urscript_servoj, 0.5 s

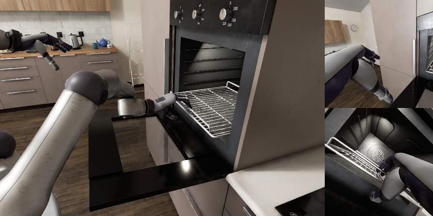R joints -35 52 80 63 -63 -60, 690 -14 1006, 70 -21 -68, 65 -20 73, 62, tips 16 13 137, 26 93 138, 6 90 138, -15 92 134. L joints -24 -36 115 113 -53 -102, 315 325 1239, 67 -9 -74, -60 -64 -47, 106, tips 17 12 136, 28 -115 137, 5 -116 138, -18 -116 134. Camera 167 -565 1396, 54 71 -45, 80 -60 0
servoj([-0.6060, 0.9078, 1.4036, 1.0985, -1.1071, -1.0481]) # right
rq_move(104) # right
set_thumb([0.016, 0.013, 0.137]) # right
set_index([0.026, 0.093, 0.138]) # right
set_middle([0.006, 0.090, 0.138]) # right
set_ring([-0.015, 0.092, 0.134]) # right
servoj([-0.4154, -0.6368, 2.0005, 1.9698, -0.9168, -1.7862]) # left
rq_move(0) # left
set_thumb([0.017, 0.012, 0.136]) # left
set_index([0.028, -0.115, 0.137]) # left
set_middle([0.005, -0.116, 0.138]) # left
set_ring([-0.018, -0.116, 0.134]) # left

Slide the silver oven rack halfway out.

servoj([-0.6790, 0.8647, 1.5472, 1.1209, -1.1978, -0.9745]) # right
rq_move(112) # right
set_index([0.026, 0.086, 0.138]) # right
set_middle([0.005, 0.090, 0.138]) # right
set_ring([-0.015, 0.089, 0.133]) # right
servoj([-0.4175, -0.6366, 2.0005, 1.9679, -0.9186, -1.7847]) # left
